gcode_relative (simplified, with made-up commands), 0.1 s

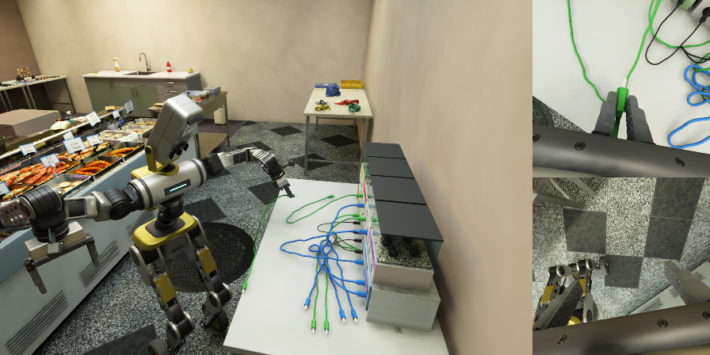R 350 -461 362, 0 0 -100, 0 -100 0, 110. L 312 472 172, 28 38 -88, 80 -59 0, 14. Base. Camera 1105 -544 911, -61 65 -45, 74 68 -2

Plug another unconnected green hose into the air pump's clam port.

T2 G91 G1 X0.0 Y0.0 Z0.0 A0.0 B0.0 C0.0 S0.3
